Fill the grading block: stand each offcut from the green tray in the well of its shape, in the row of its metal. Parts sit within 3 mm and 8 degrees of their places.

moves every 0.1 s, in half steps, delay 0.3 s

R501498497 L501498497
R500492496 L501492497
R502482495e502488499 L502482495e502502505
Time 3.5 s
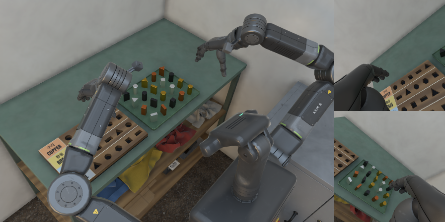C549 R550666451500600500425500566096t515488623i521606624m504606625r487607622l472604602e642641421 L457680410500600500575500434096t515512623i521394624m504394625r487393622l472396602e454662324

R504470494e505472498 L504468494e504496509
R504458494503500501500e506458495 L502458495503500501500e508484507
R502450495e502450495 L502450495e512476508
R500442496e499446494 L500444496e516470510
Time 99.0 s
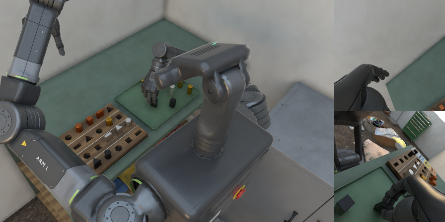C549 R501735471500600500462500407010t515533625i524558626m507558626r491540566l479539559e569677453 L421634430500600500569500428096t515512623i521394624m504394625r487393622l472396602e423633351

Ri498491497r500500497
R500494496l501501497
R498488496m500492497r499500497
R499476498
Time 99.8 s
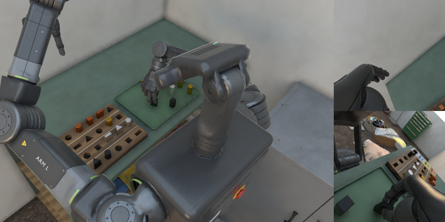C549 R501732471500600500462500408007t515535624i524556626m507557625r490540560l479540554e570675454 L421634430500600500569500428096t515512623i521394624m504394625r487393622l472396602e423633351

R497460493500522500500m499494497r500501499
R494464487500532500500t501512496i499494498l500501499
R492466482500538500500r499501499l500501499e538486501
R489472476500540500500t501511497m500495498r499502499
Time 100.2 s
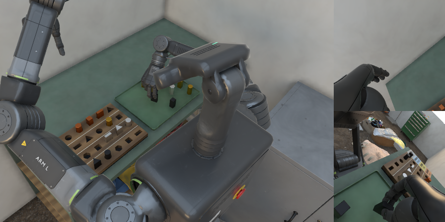C549 R500725471500600500457500410007t515534624i524557626m506557625r490541557l479540552e573673454 L421634430500600500569500428096t515512623i521394624m504394625r487393622l472396602e423633351

R485478472500540500500i499495498
R484484470498538501500
R483488468498538501500t501511497
R483492468500540500500
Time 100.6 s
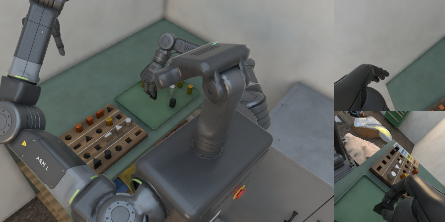C549 R499719468500600500437501423008t515534624i524556626m506557625r490542556l478542551e579671454 L421634430500600500569500428096t515512623i521394624m504394625r487393622l472396602e423633351

R484496465500540500500t501510497
R484496465500538500500
R484496465500538500500t501509497
R486496465500540500500i499496498
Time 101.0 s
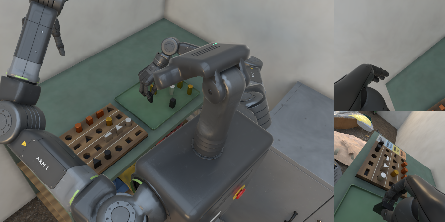C549 R495717461501600500415500447008t515534624i524557626m507557626r490543556l478542551e587670453 L421634430500600500569500428096t515512623i521394624m504394625r487393622l472396602e423633351

R486498465501540502500
R486498465501540502500t501511497i499495499
R488496464500540500500t501513496i499494498m499494497
R488496464500540500500t501515495i498493498m499493497
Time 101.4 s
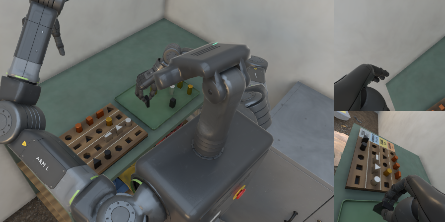C549 R492717454500600500404500473008t515534624i524557625m507557626r490543556l478542551e591670452 L421634430500600500569500428096t515512623i521394624m504394625r487393622l472396602e423633351

R488496464500540500500t501514496
R490498463500538500500t501513496i499494498m500494497
R492498462500538500500t501512496
R492498462500540500500t501511496
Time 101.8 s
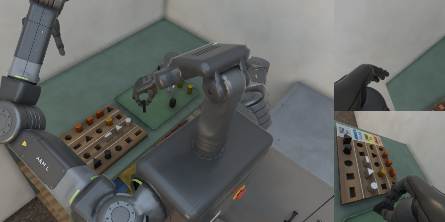C549 R490717448500600500400500498007t515534624i524557626m506557625r490543556l478542551e591671451 L421634430500600500569500428096t515512623i521394624m504394625r487393622l472396602e423633351

R492498464500540500500e471522500
R492500462500540500500t501510497i499495498m500495498e464526499
R492500464500540500500t501512496m499494497e459530497
R494504463500540500500t501513496i499494498
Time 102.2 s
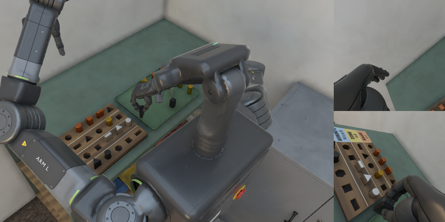C549 R488717441500600500403500526008t515534624i524557626m506557625r490543556l478542551e588675451 L421634430500600500569500428096t515512623i521394624m504394625r487393622l472396602e423633351

R495504465500538500500
R494504468499530498500t501514496i498493498m500493497
R495506474499522498500
R497504484500512500500t501514495
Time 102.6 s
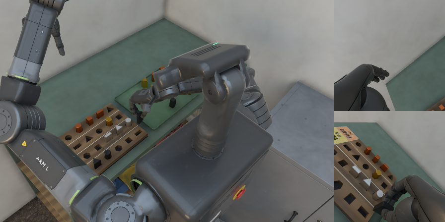C549 R486719432499600500417500556008t515534624i524556625m506557625r490543556l478542551e578683449 L421634430500600500569500428096t515512623i521394624m504394625r487393622l472396602e423633351

Rt501513496i499494497m499494497
Rt501512496
R502496499t501511497i499495498
R500500500t501512496i499494498m500494497
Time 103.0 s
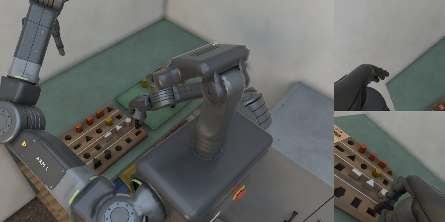C549 R485720428500600499426500567007t514534624i524556626m506557625r490543556l478542551e573687448 L421634430500600500569500428096t515512623i521394624m504394625r487393622l472396602e423633351

R497516499502502499500t501514495i499493498m500493497
R496534500502504499500
R497540499
R499536498t501513496
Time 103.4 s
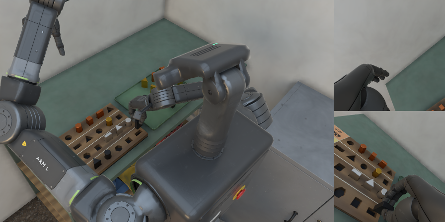C549 R486720428500600499426500567008t514534624i524557625m506557625r490543556l478542551e574687448 L421634430500600500569500428096t515512623i521394624m504394625r487393622l472396602e423633351

R501530497
R501522497
R501518497
R499516498t501512496i498494498m500494497
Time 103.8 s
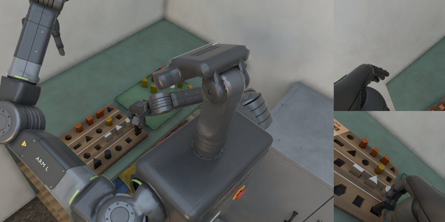C549 R485728429500600500427500568007t514535624i524556626m506557625r490543556l478542551e574690445 L421634430500600500569500428096t515512623i521394624m504394625r487393622l472396602e423633351

R499510498
R501504497
R501500497
hold
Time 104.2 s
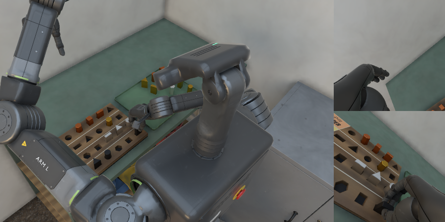C549 R485733429500600500427500568007t514534624i524556626m506557625r490543556l478542551e575692444 L421634430500600500569500428096t515512623i521394624m504394625r487393622l472396602e423633351

hold
hold
R498498496t501506498i500497499m500497499
R498500496t501500500i500499500m500499500
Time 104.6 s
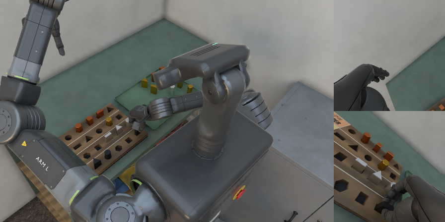C549 R485734429500600500427500568008t514534624i523556626m507557625r490543556l478542551e576692444 L421634430500600500569500428096t515512623i521394624m504394625r487393622l472396602e423633351

R501498497t500499500i500501500m500501500
Rt500499500i500502500m500502500
R501494497t500499500i500503500m500503500
R499490498t500498500i500503500m500503500
R499478498t500492500i500510500m500509500r500499504l500499503
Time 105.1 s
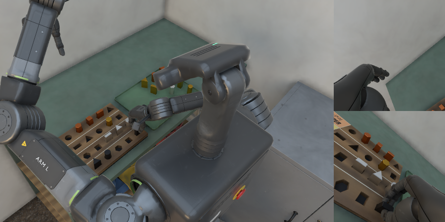C549 R485734429500600500427500568011t515532624i524558626m507558626r490543556l478542551e576692444 L421634430500600500569500428096t515512623i521394624m504394625r487393622l472396602e423633351

R501466502500502500500t500492500m500509500e492484512
R505456515500510500500t500495500r500498507l501498506
R510456533500520500500t500499500
R513470549500530500500r500501503l500500503
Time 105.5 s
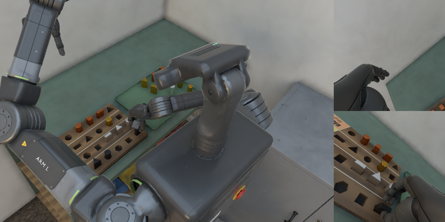C549 R485730429500600500427500569026t515526624i524566626m507567626r490542559l478541553e575691445 L421634430500600500569500428096t515512623i521394624m504394625r487393622l472396602e423633351

R516486561500536500500r500500502l500500502
R517494567499538498500r500500502
R517496567501538497500r500499502
R516498565502536499500l501500501
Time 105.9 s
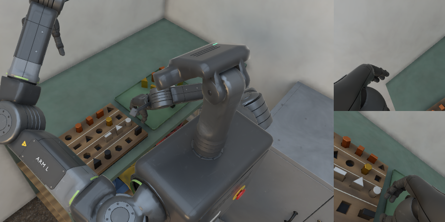C549 R487724437500600500439500579029t515525624i524569626m507569626r490541564l478540557e575688447 L421634430500600500569500428096t515512623i521394624m504394625r487393622l472396602e423633351

R516498565501536502500
R516498565500538500500e498492505
R516498565502538499500e492490506
R516496565502538499500
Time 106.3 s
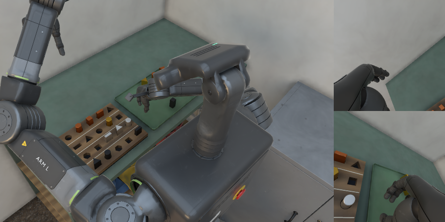C549 R491724454500600499466501594029t515525624i524569626m507569626r490541566l479539559e576687447 L421634430500600500569500428096t515512623i521394624m504394625r487393622l472396602e423633351

R516496565502536499500
R515498563500536500500
R516498565500538500500
R516502565502536499500
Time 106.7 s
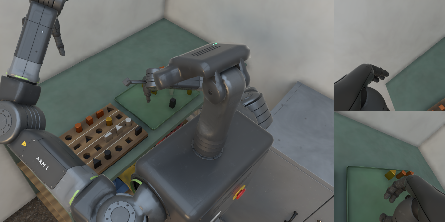C549 R494724468500600499493501600029t515525624i524569626m507569626r490541566l479539559e574686448 L421634430500600500569500428096t515512623i521394624m504394625r487393622l472396602e423633351

R516504565502536499500
R515512561502536499500
R514516555503536501500
R510516537503530501500
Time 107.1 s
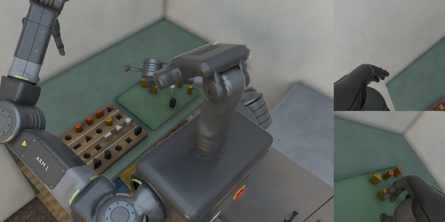C549 R497725481500600499517501599029t515525624i524569626m507569626r490541566l479539559e572686448 L421634430500600500569500428096t515512623i521394624m504394625r487393622l472396602e423633351

R506514519502520499500
R502508505500510500500
R502500499500504500500
hold
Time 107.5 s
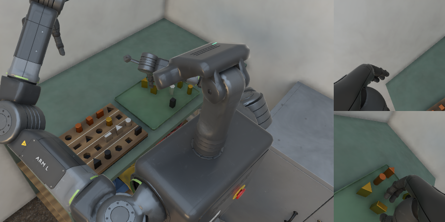C549 R499728491500600500540500592029t515525624i524569626m507569626r490541566l479539559e567687448 L421634430500600500569500428096t515512623i521394624m504394625r487393622l472396602e423633351

hold
R499496498
hold
R497496499
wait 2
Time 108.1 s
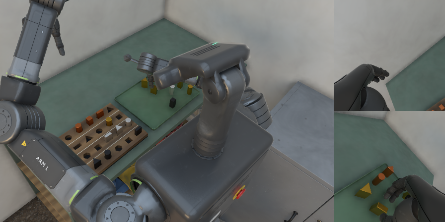C549 R500729492500600499543500590029t515525624i524569626m507569626r490541566l479539559e565687448 L421634430500600500569500428096t515512623i521394624m504394625r487393622l472396602e423633351

hold
R498512496t500506500i500493500m500493500
R498528496t500511500i500488500m500488500e498506496
R500530496500502500500t500504499i500497499m499498499e498506496
R501518497t501511497i499494498m499495497r500500499l500500499
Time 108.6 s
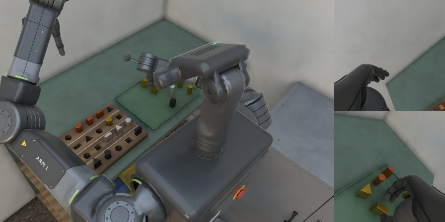C549 R499729492500600499543500591029t515525624i524569626m507569626r490541566l479539559e565687448 L421634430500600500569500428096t515512623i521394624m504394625r487393622l472396602e423633351

R499508498t500503500i500496500m500496500r500500501l500500501
Rt500501501i500497501m500497501l500500501
Rt501500500i500500499m500501500r500500501
Rt502512495i499496497m500497497r500500497l500500498
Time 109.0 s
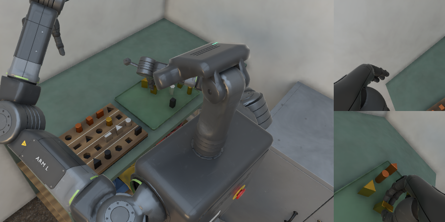C549 R499735492500600499543501590013t515533623i524561625m506562624r490541566l479539559e565688447 L421634430500600500569500428096t515512623i521394624m504394625r487393622l472396602e423633351

Rt503520491i498492496m499492495l501500497
Rt502520492i498490497m499491496r500500497
R500492496t502519492i498488496m499490496r500500497l501501497
R500486496r500500497
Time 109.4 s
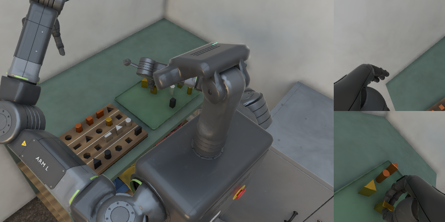C549 R499735492500600499543501590008t515536623i524559625m506560624r490541565l478539559e565689447 L421634430500600500569500428096t515512623i521394624m504394625r487393622l472396602e423633351

R501472497t502520492r500500497l500500498
R499456498502498499500r500500497l500500498
R493434494502488499500
R484422485500478500500r500501497l500501498
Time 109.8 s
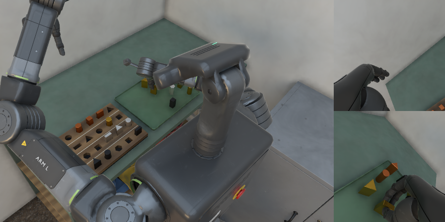C549 R499734492500600499543501590007t515537623i524558625m506559624r490540561l479540555e565688447 L421634430500600500569500428096t515512623i521394624m504394625r487393622l472396602e423633351

R460434465500468500500
R436456446500462500500e474488505
R419478433500460500500i498488495r500501498l500501498e463496501
R417490432500460500500e459502497
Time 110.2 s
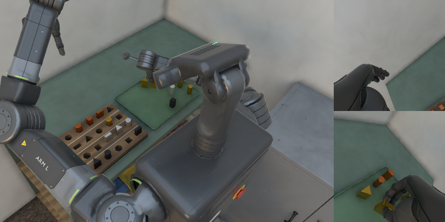C549 R498723491500600500536500593007t515537623i524558625m506559624r490541559l479540553e565685449 L421634430500600500569500428096t515512623i521394624m504394625r487393622l472396602e423633351

R419498429500460500500e456506491
R421496428500460500500e456504491
R423498427500460500500e456504489
R424498425498460501500e453506488
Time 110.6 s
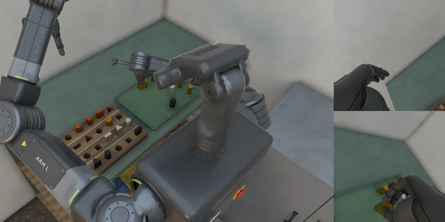C549 R480717477500600500504500600007t515537623i524558625m506559624r490542556l478542551e556684449 L421634430500600500569500428096t515512623i521394624m504394625r487393622l472396602e423633351

R425496422499460503500e452504487
R429496420501460502500e454502486
R432496419500462500500e453502484
R433496416500464500500e447502480
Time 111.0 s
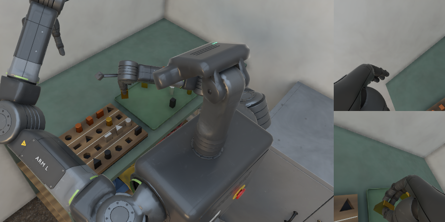C549 R466717463501600500478500598007t515537623i524558625m506559624r490542556l478542551e549685447 L421634430500600500569500428096t515512623i521394624m504394625r487393622l472396602e423633351

R435496415500470500500e448502477
R437496414500472500500e446500474
R441498413498476501500e445500470
R442498412499478503500
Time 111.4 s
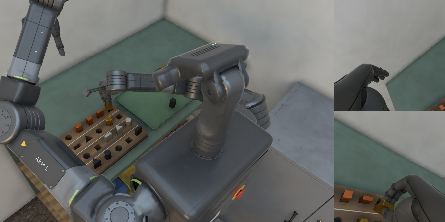C549 R450717444501600500450500586007t515537623i524558625m506559624r490542556l478542551e536685442 L421634430500600500569500428096t515512623i521394624m504394625r487393622l472396602e423633351

R444498411501480502500
R449498411500482500500
R456502423500484500500
R466506439500486500500
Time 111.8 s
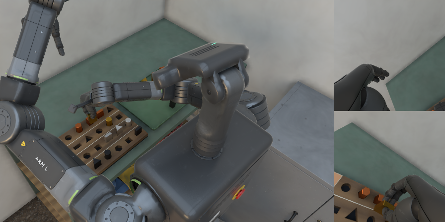C549 R438717428500600500437500577007t515537623i524558625m506559624r490542556l478542551e527685437 L421634430500600500569500428096t515512623i521394624m504394625r487393622l472396602e423633351

R477508458501490502500
R488506474499494503500
R497502488e495496498
hold
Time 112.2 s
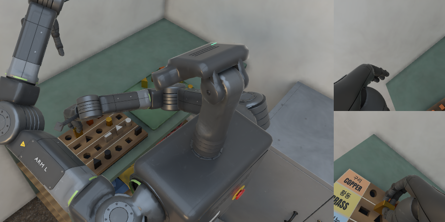C549 R428719410501600500427500568007t515537623i524558625m506559624r490542556l478542551e516686427 L421634430500600500569500428096t515512623i521394624m504394625r487393622l472396602e423633351

hold
R503498501500500500500
R502500499
R502516499500504500500
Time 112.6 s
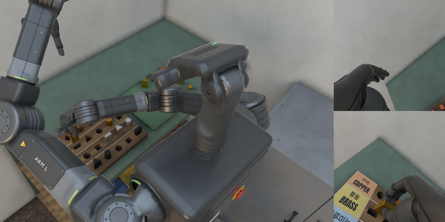C549 R427720408500600500426500567007t515537623i524558625m506559624r490542556l478542551e515685427 L421634430500600500569500428096t515512623i521394624m504394625r487393622l472396602e423633351

R502534499500506500500
R502542499i497487495r499501500
R501536502
R502528499500502500500
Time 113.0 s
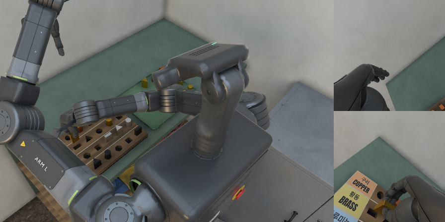C549 R427721408500600500427500568007t515537623i524558625m506559624r490542556l478542551e515686427 L421634430500600500569500428096t515512623i521394624m504394625r487393622l472396602e423633351

R503522501
R502520499
R502516499
R504510498
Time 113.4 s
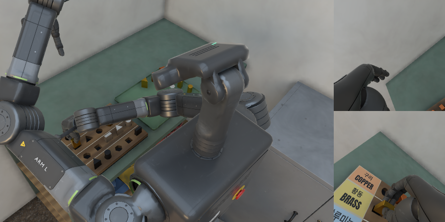C549 R426730408500600500428501569007t515537623i524558625m506559624r490543556l478542551e516690425 L421634430500600500569500428096t515512623i521394624m504394625r487393622l472396602e423633351

hold
R502500499
hold
hold
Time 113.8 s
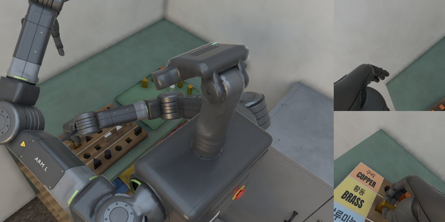C549 R427734408500600500428501570007t515537623i524558625m506559624r490543556l478542551e517691424 L421634430500600500569500428096t515512623i521394624m504394625r487393622l472396602e423633351

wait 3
R504498500
hold
R504498500
hold
